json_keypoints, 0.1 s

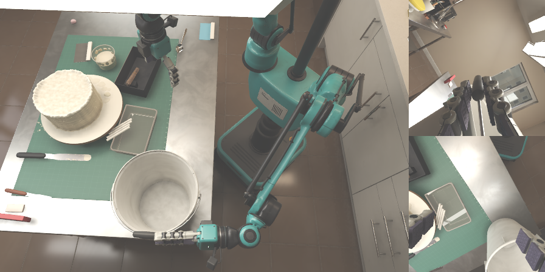R 570 -181 446, 0 0 -100, 0 100 0, 116. L 883 180 283, 76 -65 5, -19 -16 97, 19. Camera 834 317 1140, -28 -32 -91, -74 67 0
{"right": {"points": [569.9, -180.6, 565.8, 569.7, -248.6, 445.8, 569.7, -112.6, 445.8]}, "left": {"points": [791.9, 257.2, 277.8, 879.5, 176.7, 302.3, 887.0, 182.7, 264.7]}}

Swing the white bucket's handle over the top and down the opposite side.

{"right": {"points": [569.3, -180.6, 565.9, 569.3, -248.7, 446.0, 569.2, -112.7, 445.9]}, "left": {"points": [793.3, 258.2, 264.4, 881.2, 177.9, 294.6, 888.6, 183.8, 243.2]}}
